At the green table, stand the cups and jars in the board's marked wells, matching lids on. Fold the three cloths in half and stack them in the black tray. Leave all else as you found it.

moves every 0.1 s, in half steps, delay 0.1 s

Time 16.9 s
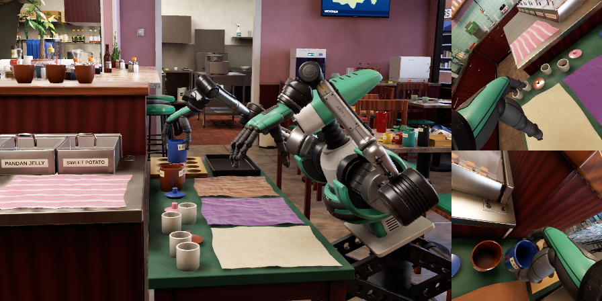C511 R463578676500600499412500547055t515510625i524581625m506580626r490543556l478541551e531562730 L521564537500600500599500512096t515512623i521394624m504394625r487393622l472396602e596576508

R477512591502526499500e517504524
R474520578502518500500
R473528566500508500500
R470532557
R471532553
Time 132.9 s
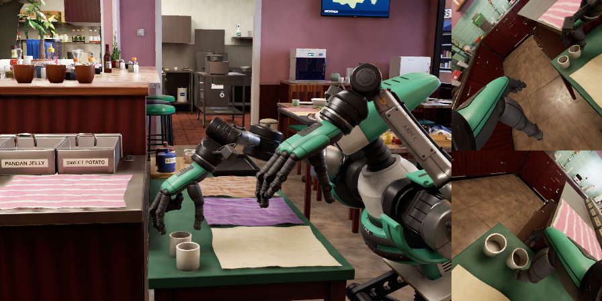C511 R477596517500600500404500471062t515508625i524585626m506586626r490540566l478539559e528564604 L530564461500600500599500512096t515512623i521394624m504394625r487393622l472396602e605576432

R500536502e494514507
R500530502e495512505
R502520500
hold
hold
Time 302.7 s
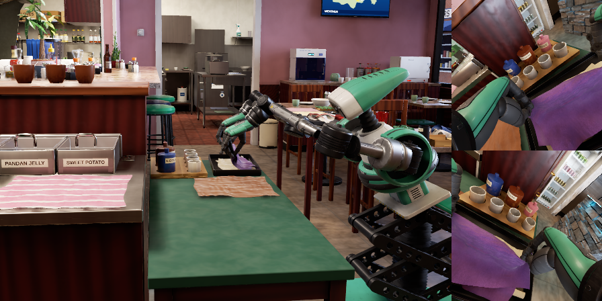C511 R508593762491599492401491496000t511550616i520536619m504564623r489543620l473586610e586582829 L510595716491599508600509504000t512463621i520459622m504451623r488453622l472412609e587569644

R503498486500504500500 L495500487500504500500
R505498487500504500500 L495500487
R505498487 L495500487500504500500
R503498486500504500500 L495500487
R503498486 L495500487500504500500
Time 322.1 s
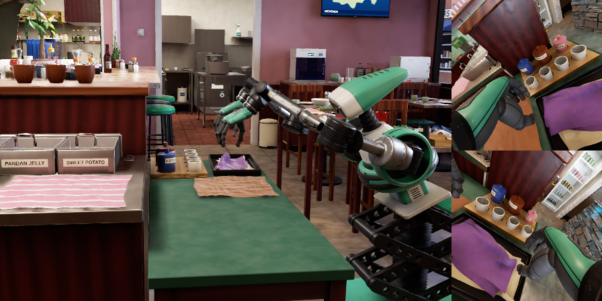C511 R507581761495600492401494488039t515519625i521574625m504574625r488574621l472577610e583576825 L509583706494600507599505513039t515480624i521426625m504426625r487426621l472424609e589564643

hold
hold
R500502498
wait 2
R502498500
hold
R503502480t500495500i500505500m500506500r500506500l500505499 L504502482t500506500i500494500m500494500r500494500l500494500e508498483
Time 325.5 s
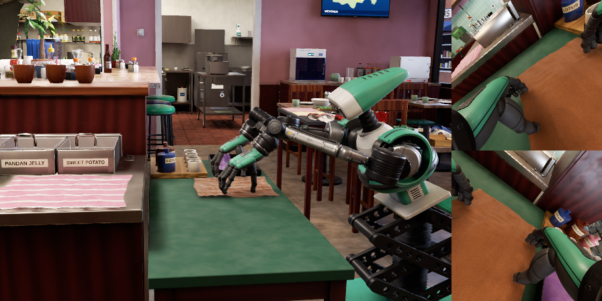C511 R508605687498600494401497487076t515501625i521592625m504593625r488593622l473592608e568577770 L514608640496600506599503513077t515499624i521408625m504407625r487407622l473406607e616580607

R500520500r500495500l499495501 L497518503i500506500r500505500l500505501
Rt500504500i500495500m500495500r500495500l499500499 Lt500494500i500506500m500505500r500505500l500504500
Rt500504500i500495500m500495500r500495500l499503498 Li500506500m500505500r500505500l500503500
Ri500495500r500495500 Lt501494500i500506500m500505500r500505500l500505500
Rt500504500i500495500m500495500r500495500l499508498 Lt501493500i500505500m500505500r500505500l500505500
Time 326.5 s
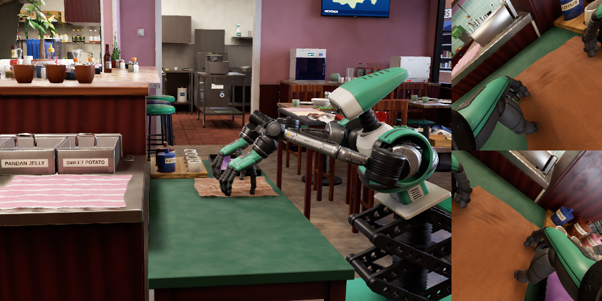C511 R508608687498600494401497487061t515507624i521578625m505587625r488579622l472590609e567579771 L513609641497600506599503512062t514498624i521424625m504417626r487422622l473421609e615581607

Rt500505500i500495500r500495500 Li500505500m500506500r500505500l500505500
Rt500505500i500495500m499500500r500495500 Lt501499500i500506500r500505500
Rt500505500i500495500r500495500 Li500506500m500502500r500505500l500505500
Rt500505500i500495500r500495500 Li500506500m500501500r500505500l500505500
R500504500t500505500i500495500r500495500 Li500506500r500505500l500505500
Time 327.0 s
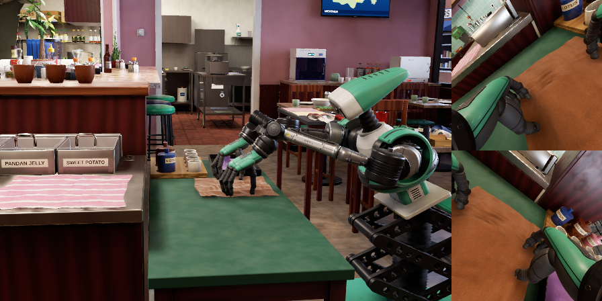C511 R508608687498600494401497487054t515510624i521570625m504587625r488571622l472590609e567579771 L513609641496600506599503512057t514499624i521433626m504420626r487429622l473428609e616581607

Rt500505500i500495500r500495500 Li500506500r500505500l500505500
Rt500505500i500495500r500495500 Li500506500r500505500l500505500
Rt500506500i500495500r500495500 Li500506500r500505500l500505500
Ri500494500m500499500r500495500 Li500506500r500505500l500505500
Rt500506500i500494500r500495500 Li500506499r500505500l500505500
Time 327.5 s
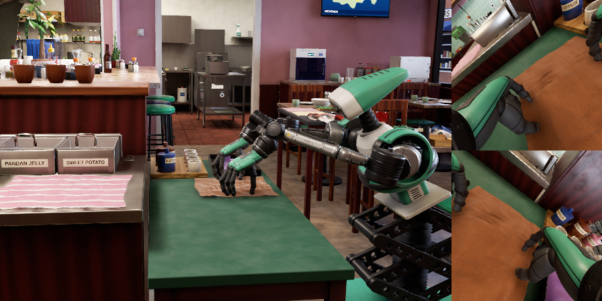C511 R508608687498600494401497487048t515512625i521563626m504588625r488563622l472590609e567579771 L513609641496600506599503512053t515498624i521442626m504419626r487437622l473436609e616581607

Ri500494500r500495500 Li500507499r500505500l500505500
Rt500506500i500494500r500495500 Lr500505500l500505500
Rt500506500i500494500r500495500 Li500504500r500505500l500505500
Ri500494499r500495500 Li500504499r500505500l500505500
Rt500507500i500493499r500495500 Lt501489500i500502499m500503499r500496500l500496500
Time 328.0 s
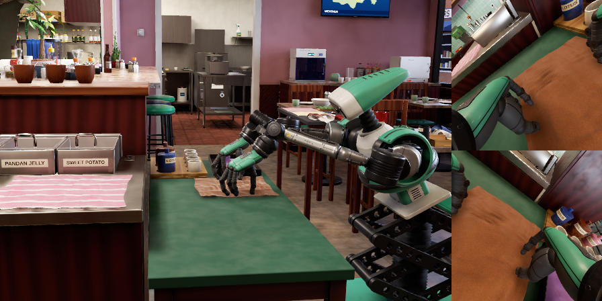C511 R508607687498600494401497487042t515513625i521554626m504588625r488556622l472590609e567579771 L513609641496600506599503512048t515498624i521450625m504419626r487444622l472444609e616581607

Rt500508500r500495500 Lt502474498i499509496m500507498l500493500
Rt500504499i501500500r499502500 Lt503460494i498513493m500511497
Rt501518497i499494498m500495500r500511500 Lt503456491i498517492m500513498r500501500l501500500
Rt502531492i498487494m500490499r500511500l500499500 Lt503466490i498512494m500513498r500507500l500506500
Rt503539487i498482491m500488498 Lt502472491m500511499r500509500l500509500
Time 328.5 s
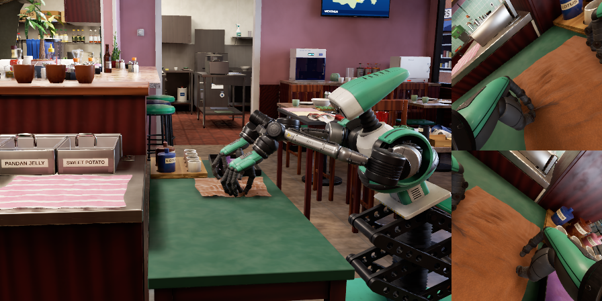C511 R508608687498600494401497487034t515518624i521548625m504587625r487554622l472590609e567579771 L514610641497600506599502512014t516474623i520461621m504429623r487441622l472439609e616581607

Rt503528489i498485492m500486498r500499500l500498501 Lt503469489m500509499r500509500l500510500
Rt504524490i497486492m500489498r500496500l500498501 Lt503468488m500507499r500506500
Rm500492499r500494500 Lt503467487m500506499
Rt505522490i498484491m500494499r500494500l501499500 Lm500505500
Rl501501500 Lt504467486m500504499
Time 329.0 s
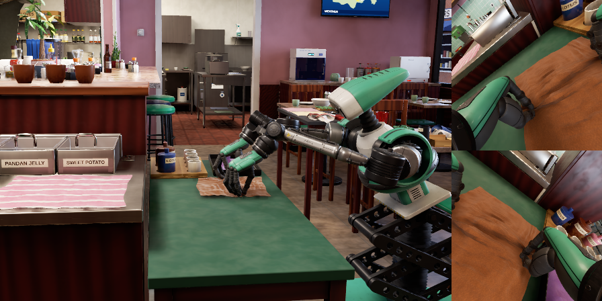C511 R508608687498600494401497487002t513540620i521544624m504571623r488558622l472588610e567579771 L513610641496600507599503512005t515472624i520461621m504444622r487452622l472451610e616581607

Rt506521490m500497500r500496500 Lt505467486i498512493m500504500
Rt507517492m500498500 Lt507477490
Rt507513494m500498500 Lt507484493
Rt504488508i501507503m500500503r500494499l500497500 Lm501503499
Rt504489507r500494499 Lt504506506i501494503m500500503
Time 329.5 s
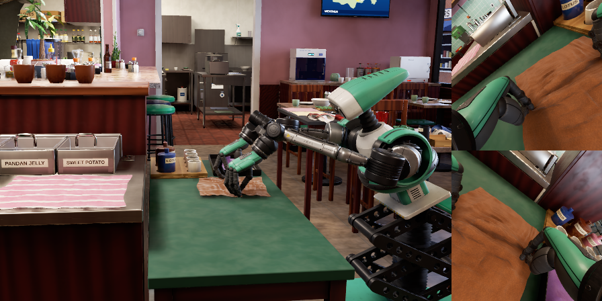C511 R508608687498600494401497487000t511549617i520540621m504567623r488553622l472588610e567579771 L513610641496600506599503512000t511455618i520460622m504447623r488453621l472451609e616581607

Rt505491506m500499502l500497500
Rt505497503m500497501l500497499 Lt504504504m500501502
Rm500496500r500499500 Lt504500502m500503501
Rt505498503i500504502m500495500l500497500 Lt504499502m500504501
Rt505499502m500499500l500495500 Lm500499501
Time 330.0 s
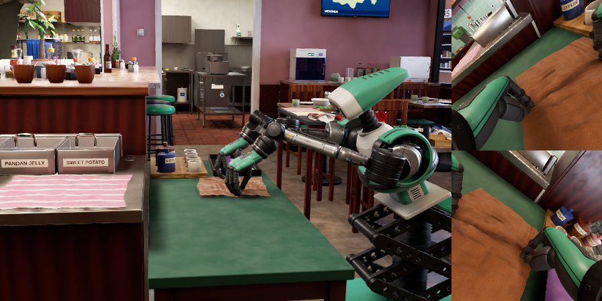C511 R508607687497600494401497487000t510546622i521545624m504566625r488547621l472582609e567579771 L513610641496600506599503512000t511457623i521454624m504447625r487453622l472451609e616581607

Rt505499502i500503501m500501500l500494500 Lt504498501
Rt505499502 Lt504496500
R500502500t505500501i500499499m500499499r500504500l500494500 L500506500t505490496i499504498m500505498
R498498500t506510495i499491496m500494499l500490500 L500502500t507477489i498511495m501509497
R498492500t508524487i498484492m500489497r500502500l500486500 L498496500t508468481i497517491m501512495
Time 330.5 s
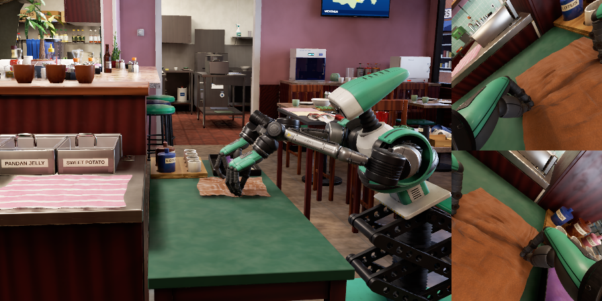C511 R508607687498600494401497487000t510548623i521548625m504567625r488548621l472575609e567579771 L513609641496600506599503512000t511454624i522452625m504446625r487453622l472451609e616581607

R500486500t509532482i497481490m500488496r500499500l500483500 L500490500
R502482500t509529484l500483500 L500486500m501512494
R500482500i498485492l501488500 L502482500t508473484
R500484500 L502482500
R500486500 L500484500
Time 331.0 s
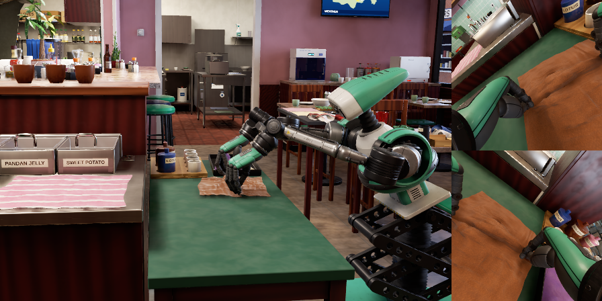C511 R508604687498600494401497487000t511554621i521544623m503564625r488549621l472552609e568578770 L513607641497600506599503513000t512450622i521455624m505446627r487453622l472451609e615580607

R500484500 L500484500t506478488i498511494m500512494r500496500l500498500
R500480500 L500480500l500496500
R502478500 L502476500
R502476500 L502476500t505484492i500508497m500509496
R500476500 L502478500t504491495i501504499m500507497e497486503
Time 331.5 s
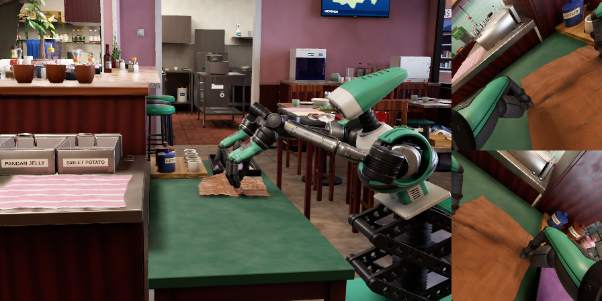C511 R508600687498600494401497487000t511554621i521544623m503564625r488549621l473550609e568576769 L513602641496600506599503512000t511450622i521454624m504446626r487449622l472448609e614579608

R500476500 L500478500t502500499i500499500m500504498
R500478500e505482497 L500476500t501507502i499495502m501502500
R500476500 L500476500t501505501i499496501
R500478500 L502478500t501502500i501497501m500502499
R502488500 L502488500t501502500i501497501
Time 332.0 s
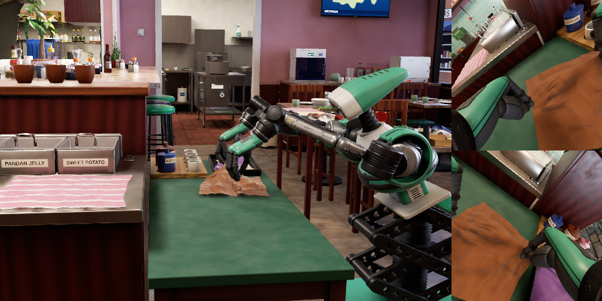C511 R508594687498600494401497487000t511554621i521544623m503564625r488549621l473550609e569572768 L513597641497600506599503512000t512453622i522453625m503447627r487449622l472447609e614576609

Lt501501500
hold
Li501497501
Li502497501
L502500500500500502500t500508502i502490503m499495501r499493501l498494501
R500502500 L505500503499500506500t499529504i504473505m499477503r499475503l497476502
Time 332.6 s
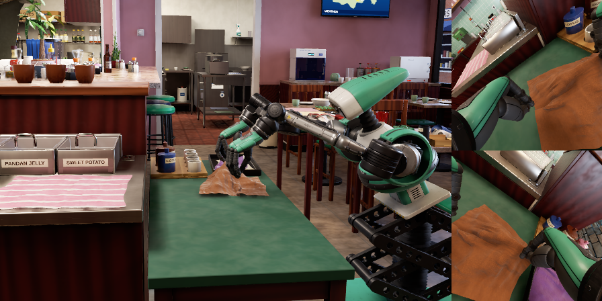C511 R508593687498600494401497487000t511554621i521543623m503564625r488549621l473550609e569571768 L513595641496600506599503512000t512453621i523453625m502447626r487449622l472447609e614576609

R500504502498500500500 L507500504498500508500t498542503i504455502m499463502r499463502l498463499
R500504502 L510500502498500508500t501544500i500460499m500465500r500463499l502463495
R500504502 L510502502499500506500t502529498i498475498m502479498r501477497l503480495
R502504500 L508502502500500508500t503515498i497484497m502487497r501488497l502489496
R502504500 L508502502500500508500i497488497m502493498r501494499l501496498
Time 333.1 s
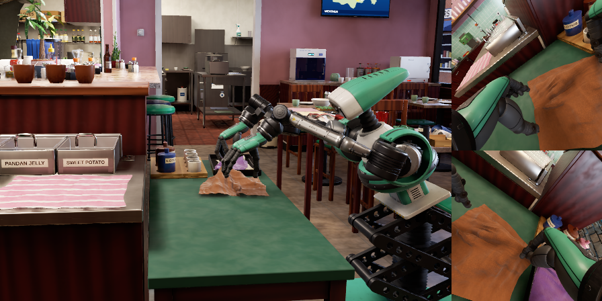C511 R508594687498600493401497487000t511554621i521543623m503564625r488549621l473550609e569572768 L515595641491599505599509512080t512503624i525408628m502407627r487406622l472406607e617577607

R502504500498500500500 L508502502498500508500l500497499
R500504500 L509502504498500508500t501500501
R500504502 L508502502498500508500i499498499l500499500
R500504502 L508502502501500506500
L508502502501500506500t501499501
